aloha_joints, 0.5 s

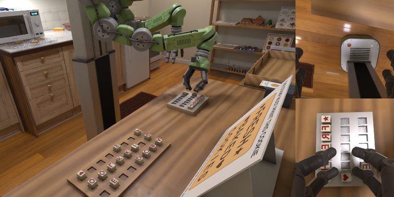R joints -26 19 43 38 93 150 -34, 537 -83 73, -7 -46 -88, -99 16 0, 23, tips 18 -20 147, 18 19 146, -18 19 146, -18 -19 146. L joints -3 -60 90 85 113 156 -153, 343 183 127, 0 0 -100, 0 -100 0, 126, tips 18 74 147, 18 -74 147, -18 -74 147, -18 74 147. Torso joints 765. Base. Camera 773 -978 486, -42 78 -46, 89 46 -2
[-0.061, -1.039, 1.571, 1.485, 1.980, 2.715, -2.672, 1.00, 0.018, 0.074, 0.147, 0.018, -0.074, 0.147, -0.018, -0.074, 0.147, -0.018, 0.074, 0.147, -0.451, 0.328, 0.745, 0.656, 1.629, 2.622, -0.593, 0.18, 0.018, -0.020, 0.147, 0.018, 0.019, 0.146, -0.018, 0.019, 0.146, -0.018, -0.019, 0.146, 0.765, 0.000, 0.000, 0.000]

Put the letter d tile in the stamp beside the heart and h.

[-0.061, -1.038, 1.571, 1.485, 1.980, 2.715, -2.672, 1.00, 0.018, 0.074, 0.147, 0.018, -0.074, 0.147, -0.018, -0.074, 0.147, -0.018, 0.074, 0.147, -0.247, 0.098, 0.920, 0.778, 1.625, 2.564, -0.773, 0.19, 0.018, -0.020, 0.147, 0.018, 0.020, 0.147, -0.018, 0.021, 0.147, -0.018, -0.020, 0.146, 0.765, 0.000, 0.000, 0.000]
